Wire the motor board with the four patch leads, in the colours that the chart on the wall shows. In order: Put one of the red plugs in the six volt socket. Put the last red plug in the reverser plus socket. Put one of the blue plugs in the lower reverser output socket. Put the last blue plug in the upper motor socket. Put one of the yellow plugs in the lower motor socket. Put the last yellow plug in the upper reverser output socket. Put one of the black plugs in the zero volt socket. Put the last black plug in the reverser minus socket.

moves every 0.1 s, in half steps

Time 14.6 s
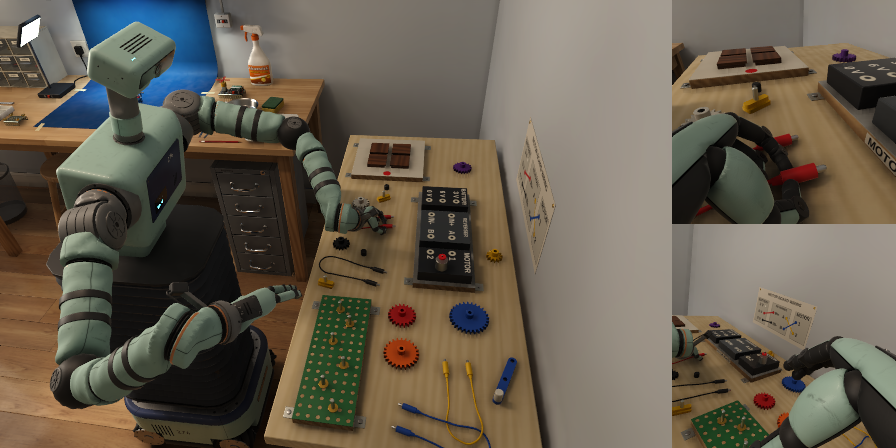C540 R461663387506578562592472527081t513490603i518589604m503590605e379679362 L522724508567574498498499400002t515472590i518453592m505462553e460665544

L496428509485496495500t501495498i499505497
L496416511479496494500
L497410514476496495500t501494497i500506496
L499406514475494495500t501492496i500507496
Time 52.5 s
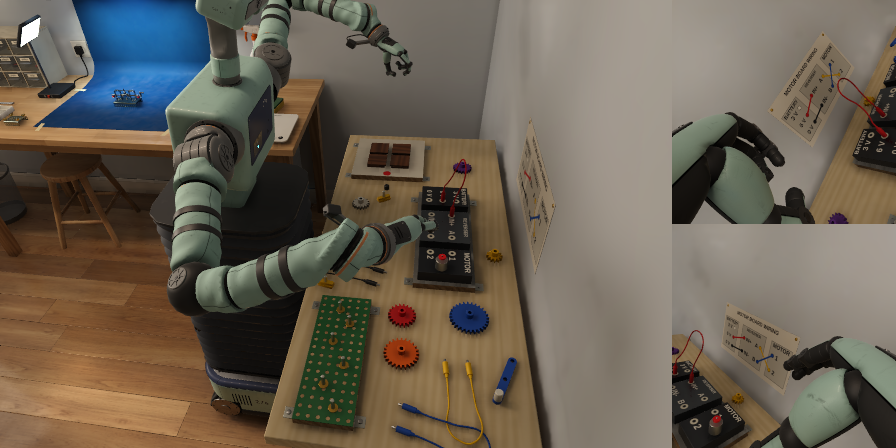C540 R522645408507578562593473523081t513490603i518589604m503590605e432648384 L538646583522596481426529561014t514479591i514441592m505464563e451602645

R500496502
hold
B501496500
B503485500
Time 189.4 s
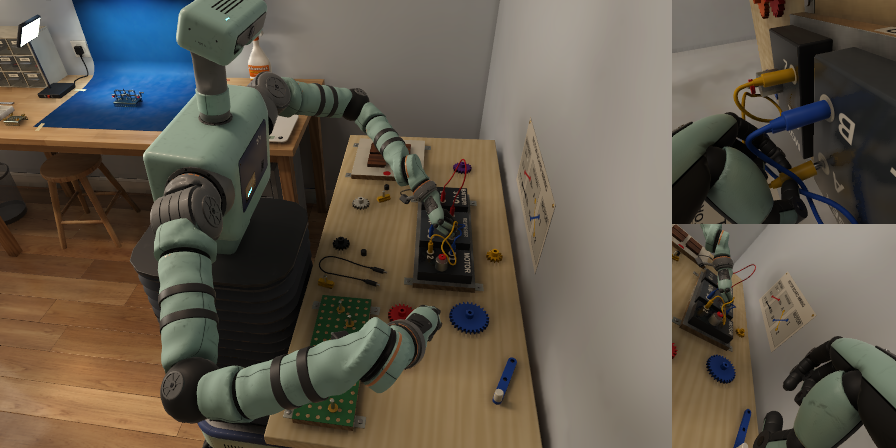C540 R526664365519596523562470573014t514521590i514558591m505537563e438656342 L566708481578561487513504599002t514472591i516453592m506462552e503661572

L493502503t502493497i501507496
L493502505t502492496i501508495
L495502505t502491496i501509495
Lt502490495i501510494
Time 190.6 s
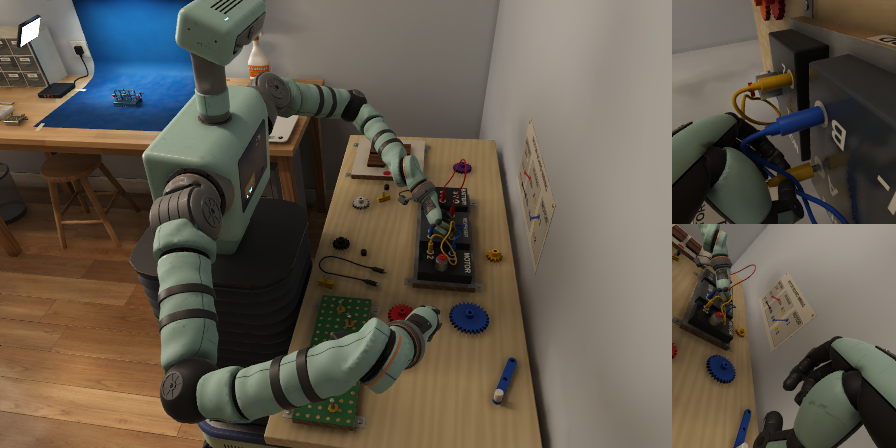C540 R526664365519595523561470573014t514521590i514558591m505537563e438656342 L565709482578561485513508599000t512470590i515452592m506462553e502663573

L498522510479500504500t508472478i508527474m500500499
L500524512479500504500
L502528513479500502500
L502526511479498502500
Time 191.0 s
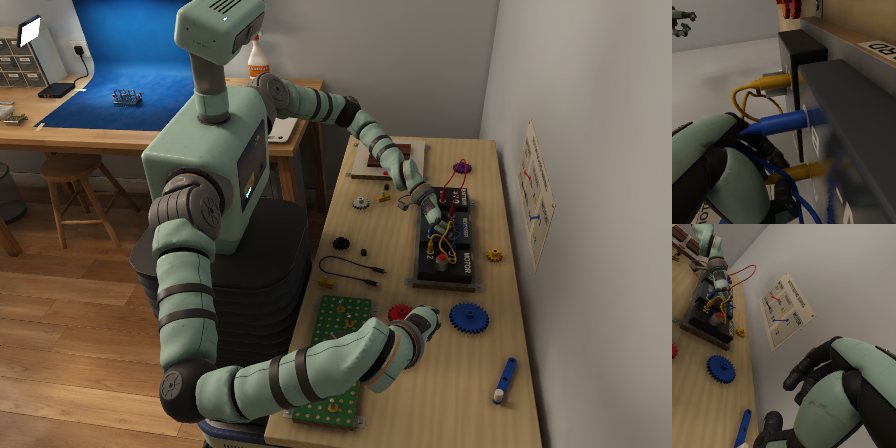C540 R526664365519595523561470573014t514521590i514558591m505537563e439656342 L565711483577559475513524596000t509467589i515450593m506462553e497668574

L500524510
hold
L501514504508500500500
L500508502517500497500
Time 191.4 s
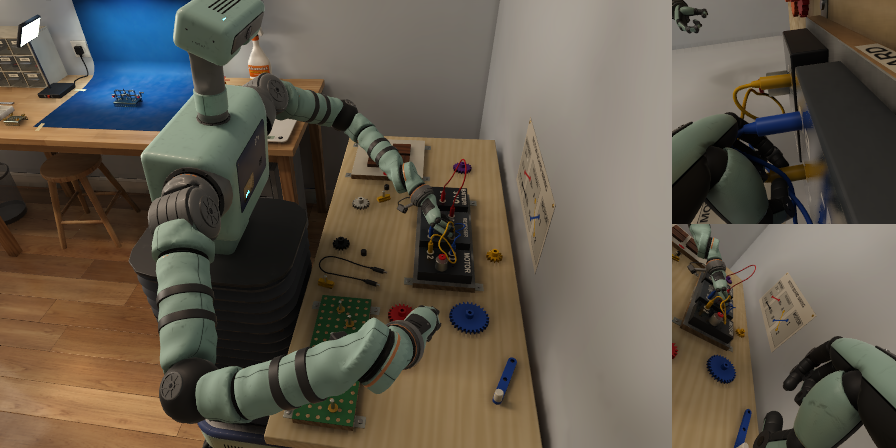C540 R526664365519595523561470573014t514521590i514558591m505537563e439656342 L565711483577558473512528595000t508466588i515449593m506462552e496670574

L502506502513500498500
L501506504504500499500
hold
hold
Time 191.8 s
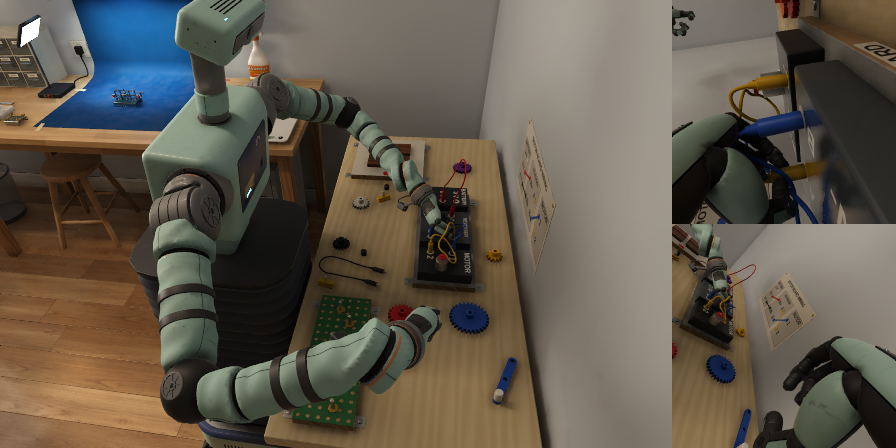C540 R526664365519595523561470573014t514521590i514558591m505537563e439656342 L565711483577559477512522597000t508466588i515449593m506462552e497668574

L498500500t511477481i508530474
L499494494t510480485i507528479
L499492494t509481487i506526481
L499496496t508482488i505524483
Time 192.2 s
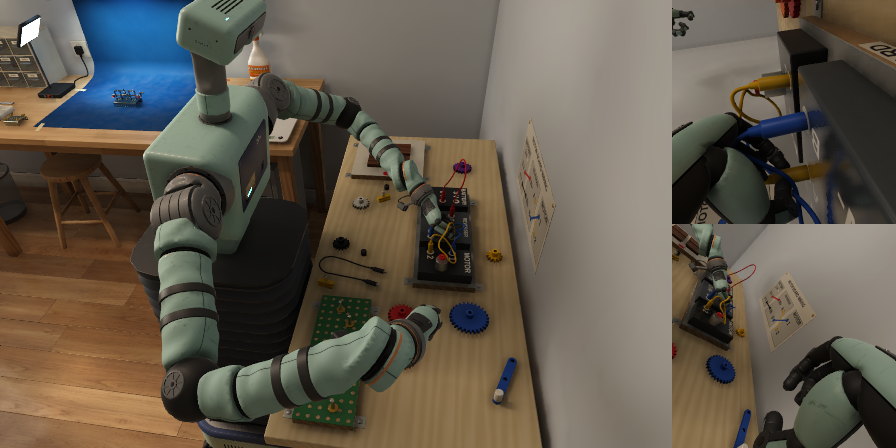C540 R526664365519596523561470573014t514521590i514558591m505537563e439656342 L565711482577560477512521597000t509468590i515451593m506462552e497668574

L498506500i505523484
L499516504t508481488i505521484
L499518504t508482489i504521485
L501514504
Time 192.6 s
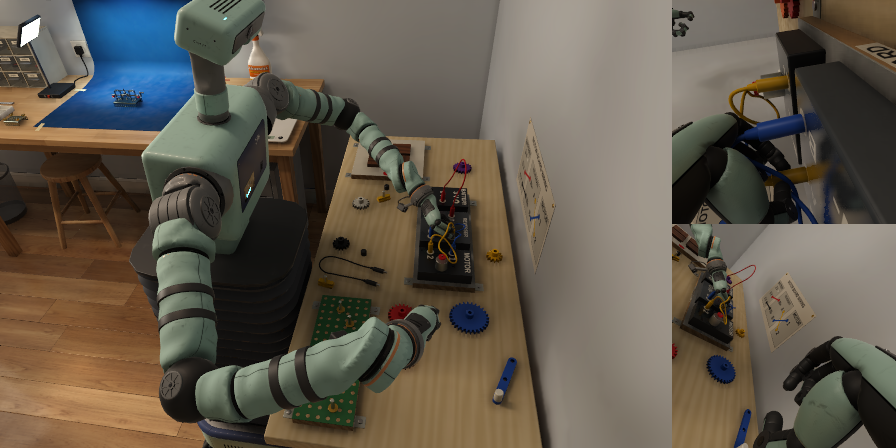C540 R525664365519595523561470573014t514521590i514558591m505537563e439656342 L565711482577559477512522597000t508469589i515452593m506462552e497669574

L500506502t509483490i505520486
L500498500
L500496500
hold
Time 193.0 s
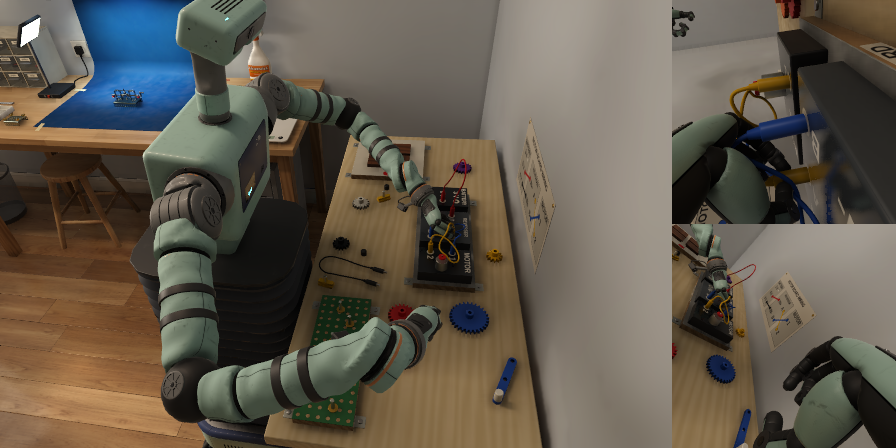C540 R526664365519596523562470573014t514521590i514558591m505537563e439656342 L565711482577559477512521597000t509470590i515452593m506462552e497668574

Li504519487
hold
Lt507483490i504518487
Lt506488494i502512492m500501502
Lt505500500i500500497m500502506
Lt505508501i499490499m500501506
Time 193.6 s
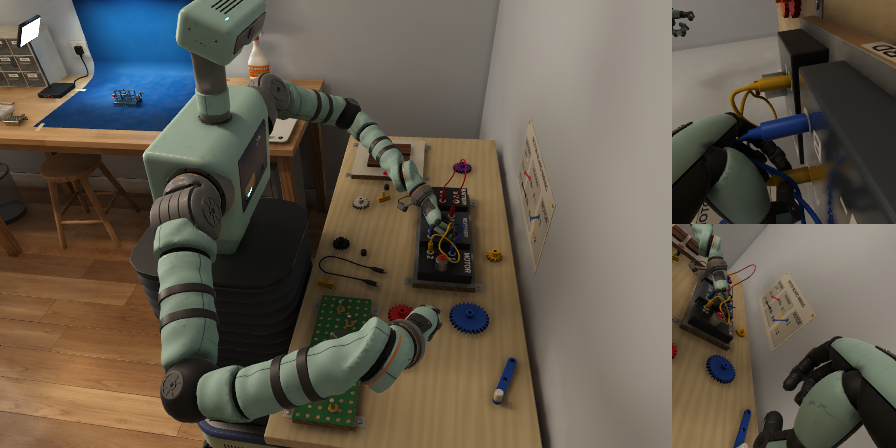C540 R526664365519596523561470573014t514521590i514558591m505537563e438656342 L565711482577559477512521597000t511471590i516451592m506464556e497668574

Lt505510502i498489499m500501507
Lt504511501i498489499m499499507
Lt502508500i499495500m499499507
Lt501506499i499499500
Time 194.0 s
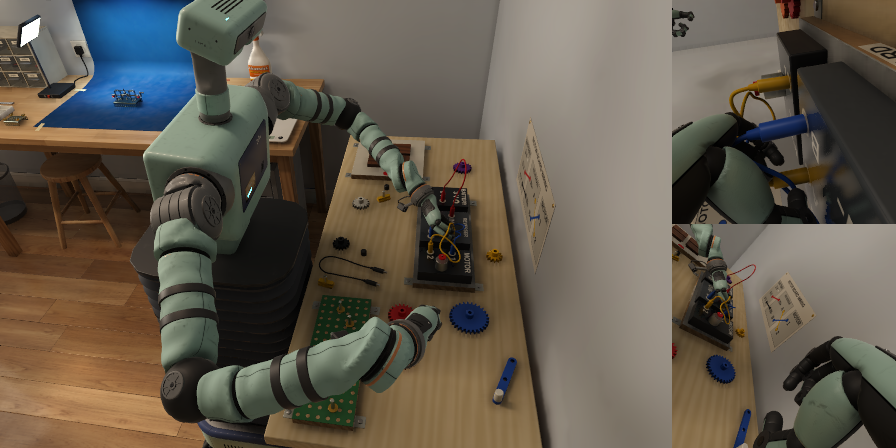C540 R526664365519596523561470573014t514521590i514558591m505537563e438656342 L565711482577559477512521597017t515481591i514440591m505464563e497669574

Lt500502499m500499504
Lt499498499
L500498500t499497500i500501500m500499502
L493492503t499497500m500499501
